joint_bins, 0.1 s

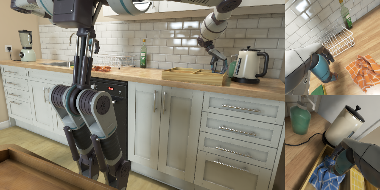R joints 105 40 -121 70 73 -84 126, 798 -461 966, -1 3 -100, -2 -100 -3, 29, tips 22 34 153, 30 83 155, 6 82 154. L joints 120 82 -121 97 79 -43 20, 660 593 1072, 0 1 -100, -100 0 0, 45, tips 22 -25 153, 30 -91 154, 5 -91 155. Torso joints 553. Base. Camera -654 -606 1128, 86 45 -25, 47 -88 3

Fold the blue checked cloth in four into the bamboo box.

129 129 128 128 128 127 127 61 128 128 128 128 128 128 128 128 128 128 128 128 128 128 128 128 98 128 128 128 128 128 128 128 128 128 128 128 128 128
